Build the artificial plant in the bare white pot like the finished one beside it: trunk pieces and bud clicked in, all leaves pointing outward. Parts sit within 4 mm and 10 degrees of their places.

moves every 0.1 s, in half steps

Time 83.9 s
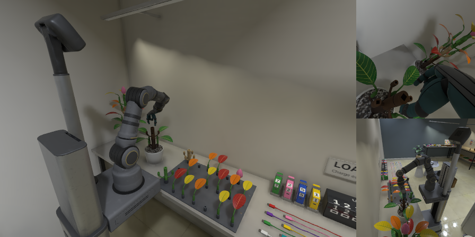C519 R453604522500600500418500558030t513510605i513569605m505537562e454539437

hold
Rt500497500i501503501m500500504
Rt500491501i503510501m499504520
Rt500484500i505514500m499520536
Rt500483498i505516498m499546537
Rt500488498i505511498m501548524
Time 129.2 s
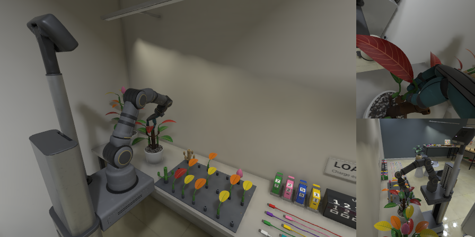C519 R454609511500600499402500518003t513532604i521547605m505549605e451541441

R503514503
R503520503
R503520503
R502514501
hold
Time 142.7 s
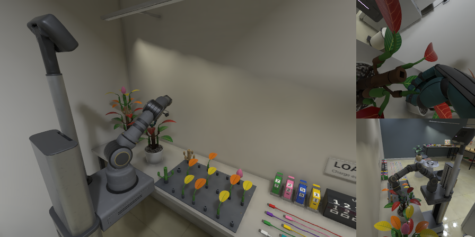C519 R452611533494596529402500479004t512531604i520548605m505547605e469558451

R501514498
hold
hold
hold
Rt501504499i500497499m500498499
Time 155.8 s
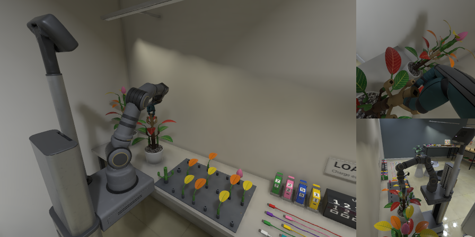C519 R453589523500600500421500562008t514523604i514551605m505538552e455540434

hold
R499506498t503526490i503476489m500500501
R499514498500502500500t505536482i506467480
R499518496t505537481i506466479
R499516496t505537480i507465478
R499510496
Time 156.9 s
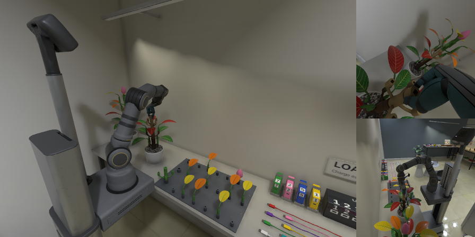C519 R452592522500600500421500561007t514525604i513551605m505538553e455539433

R504500501500486500500
R502500499500490500500
R502500499
hold
hold
R502504499
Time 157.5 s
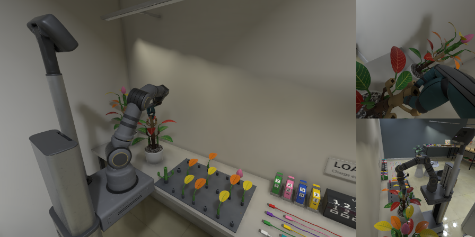C519 R453592522500600500418500557007t515525604i513551605m505538553e456541434

R502508499500498500500
R502516499
R502524499
R502532499t503536481m500500499
R502536499
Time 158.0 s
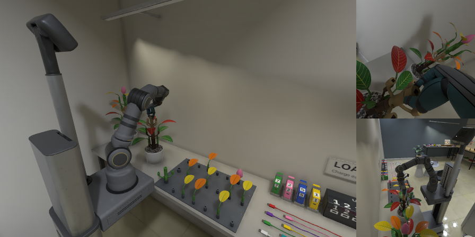C519 R453593522500600501417500556006t515525604i513551605m505538553e456541434

R502538501
R502540501
hold
R502530501
R502522501
R502510501
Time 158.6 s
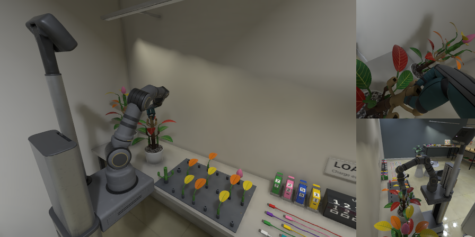C519 R453594522500600502417499556006t514526604i513550605m505538552e457541434

R502502501
R502494501
hold
hold
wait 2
R502496499
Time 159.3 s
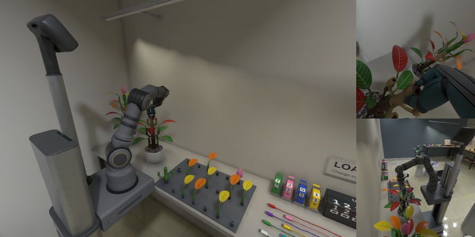C519 R453594522500600500417500556006t514525604i513551605m505538552e456541435

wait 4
Rt501520493i504479491
Rt500499500i500499500
Ri500501500
Rt500499500i500501500
Rt500499499i500501499
Rt500498499i500502499
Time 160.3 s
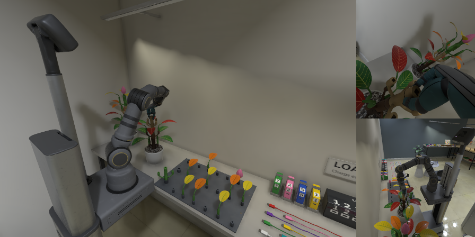C519 R453593522500600500417500556011t514523604i513554606m505538552e456541434

Rt499493500i500508500m500499504
Rt499488501i500514500m500499505
Rt499489501m500500505
Rm500500505
Rm500500505
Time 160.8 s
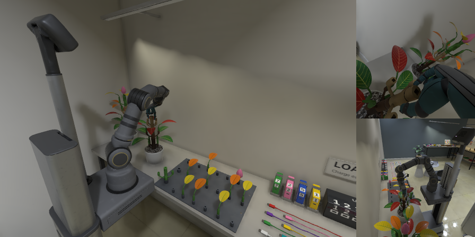C519 R453593522500600500417500556029t513511605i513568605m505537558e456541434

hold
hold
Rm500500501
R500494500m500500501
R500486500
R500472500
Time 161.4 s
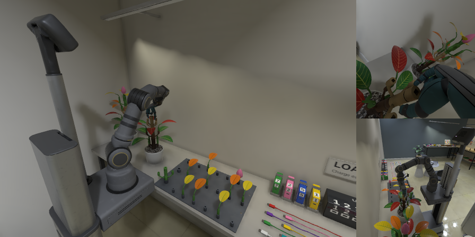C519 R453593522500600500417500556030t513510605i513568605m505537562e456541434

R502458499
R502452499
R502452499
R502462499
hold
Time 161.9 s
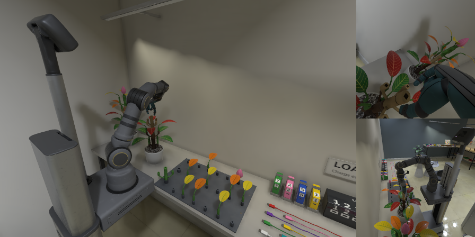C519 R453585522500600500417500556030t513510605i513569605m505537562e455540435

hold
hold
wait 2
Rt500498500i501503500m500500503
Rt500492501i503510501m499504519
Rt500485500i505515500m499521536
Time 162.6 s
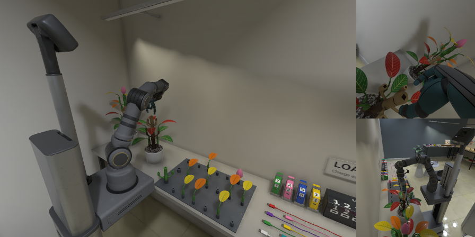C519 R453583522500600500417500556034t513507605i514572606m505536568e455540435

Rt500483498i505515499m499541537
Rt500487498i505511498m501550524
Rm502533508
Rm501518500
hold
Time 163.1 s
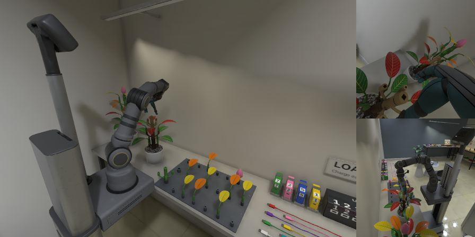C519 R453583522500600500417500556081t513490603i520588604m505587605e455540435

Ri500501500m500503500
hold
hold
R510498491t500506501i500495501m500497500
R520498477t500512501i500489501m500492500
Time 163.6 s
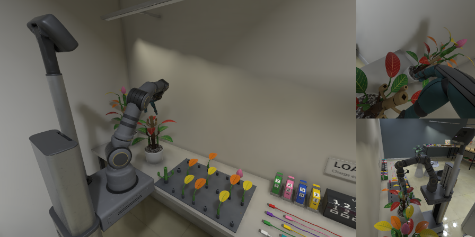C519 R453583522500600500417500556081t513491604i520588605m505589605e455540435

R545512449t500515501i500487501m500488500
R568528419t500513500i500488500m500488500
R584546396504502499500t500512500i500489500m500488500
R591558379505502496500t500513500i500489500m500488500
R591566373507502496500t500508500i500488500m500488500
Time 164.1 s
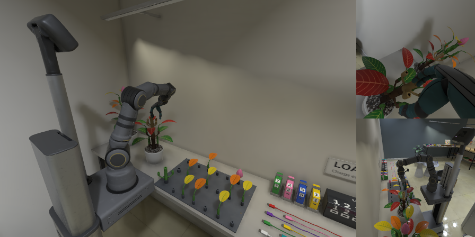C519 R465589508501600502417500556047t513511605i520569605m505571605e452537425

R590570369507502494500t500506500i500495500m500489500
R588574367508502493500t500503500i500495500m500495500
R583576367508502493500t500503500m500496500
R579578366508502493500t500508499i499494499m500496499
R577578365510502491500t500501500i500499500m500499500
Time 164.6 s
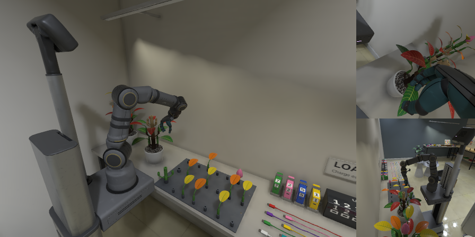C519 R483604482505600508418499558030t513518604i520560605m505561605e446534419

R575580365510502491500
R573582366510502491500
R571584366510502491500
R569586367510502491500
R567588367510502491500e562522450
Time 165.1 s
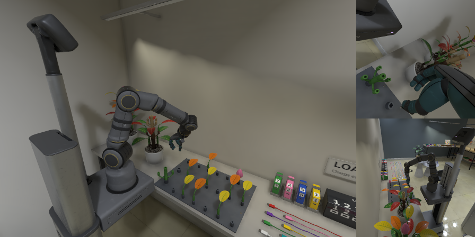C519 R498620456511598516419499559030t513518605i520560605m505561605e451535413

R565592368508502491500e568532442
R566594370508502491500
R562598373507502494500
R558600380507502494500
R554602388505502494500
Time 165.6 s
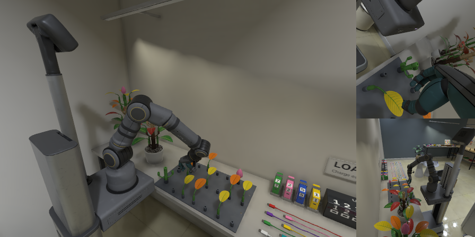C519 R511638431515596522420499560030t513518605i520560605m505561605e466543402

R543600408
R533594430
R520580456e539556455
R512564478e525546457
R506540492
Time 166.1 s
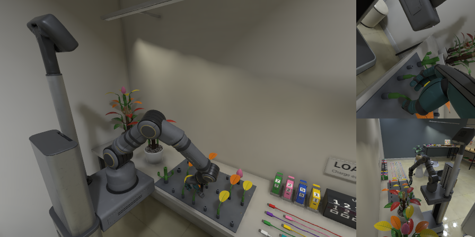C519 R517656418517596523420499560030t513518605i520560605m505561605e477556392

hold
hold
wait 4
R499500502
hold
hold
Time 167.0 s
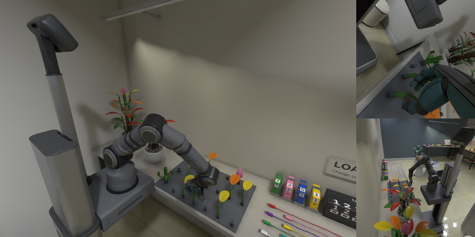C519 R518659417517596523420500560030t513518605i520560605m505561605e477557390

hold
R501508502500502500500t500503500i500497500m500497500
R501516502t500505500i500494500m500495500e505512488
R501526502m500495500e507520481
R501530502500502500500t500505500i500494500m500495500e508524479
R502528499t500504500i500494500m500495500e507522481
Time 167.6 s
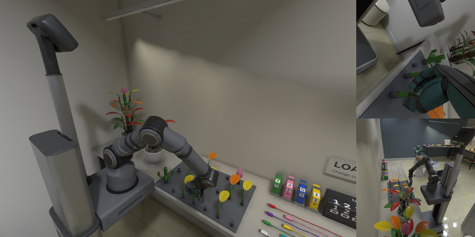C519 R518662417518596523421500561020t513523605i520554606m505556605e478560388

R501522502t500504500i500494500m500495500e506518484
Rt500504500i500494500m500495500
Rt500505500i500494500m500495500
Rt499505500i500494500m500495500
Rt499501500i500499499m500495500
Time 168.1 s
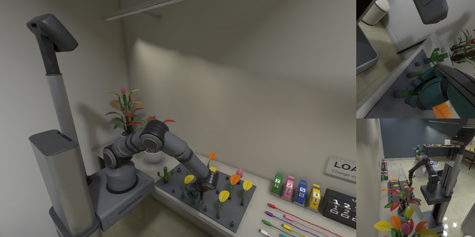C519 R518665418518596523421500562007t513528605i521547606m505548606e479562386

hold
Rt500506498i499495498m500498498
Rt501509497i499493498
Rt501507498i499494499
hold
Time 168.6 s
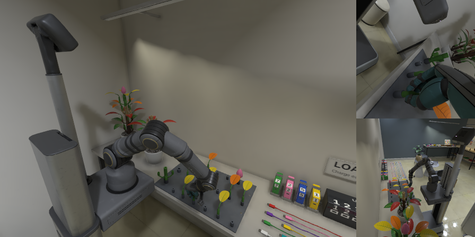C519 R518665418518596523421500562005t513529604i521546606m505547605e479562386

hold
R501490502
R501478502e488492493
R501460502e480484489
R501446504
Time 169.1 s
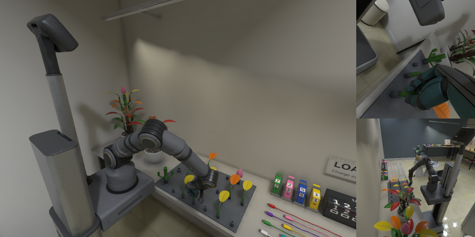C519 R518661418518596523421500562005t513529604i521546606m505547605e478561385

R501424523t501507498m500498499
R497406547
R493394581m500497499
R487392610t501507498
R481396631t501508498i498495498
